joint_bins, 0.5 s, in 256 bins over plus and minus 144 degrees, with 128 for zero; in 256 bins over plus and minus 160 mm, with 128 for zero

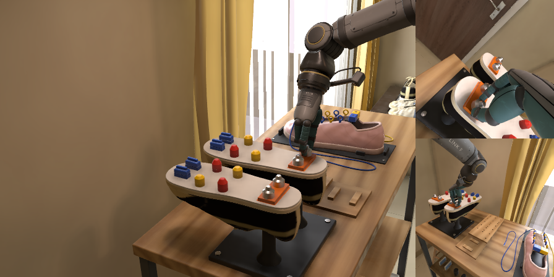R joints 21 26 17 92 32 69 -106, 480 53 181, 0 0 -100, 3 100 0, 8, tips 13 25 104, 13 53 105, 5 38 53. Torso joints 583. Base. Camera 169 875 612, 50 -76 -42, -85 -53 -6

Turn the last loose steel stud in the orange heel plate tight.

121 114 125 146 123 97 173 0 128 128 128 128 128 128 128 128 128 128 128 128 128
